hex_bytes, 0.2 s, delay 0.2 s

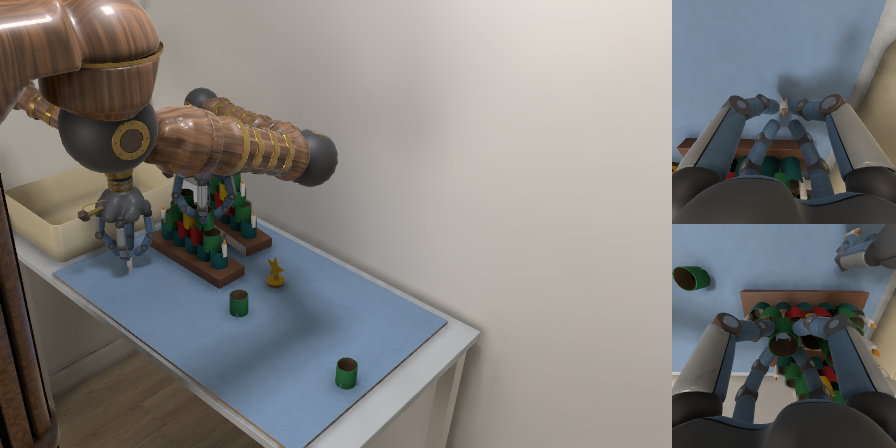R -278 841 1466, -1 100 -2, -10 1 99, 41, tips 0 -31 178, 30 0 178, 0 29 178, -31 0 178. L -473 949 1433, 0 100 0, -99 0 -12, 27, tips 0 23 179, 23 0 179, 0 -23 179, -23 0 178. Base. Camera 1021, 3 50 86, 100 -7 0

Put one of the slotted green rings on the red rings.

7FA7FD851800800800DDE8007E481382B80381C7FE83981B7D77F881280980084D800800800EF980078E80078E80080180087480185E8007FE800800800
